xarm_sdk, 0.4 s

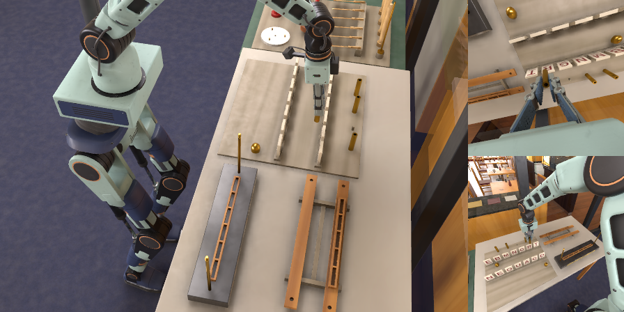R 587 63 175, 15 1 -99, -1 100 1, 15. Base. Camera 565 -934 1145, -14 62 -77, 98 22 0
arm.set_servo_cartesian([587.0, 63.3, 175.3, 179.4, 8.5, -179.3])
arm.set_gripper_position(93)
base.move(0.0, 0.0, 0.0)

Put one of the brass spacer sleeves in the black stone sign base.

arm.set_servo_cartesian([513.5, 3.8, 220.3, 179.5, 7.8, -179.2])
arm.set_gripper_position(0)
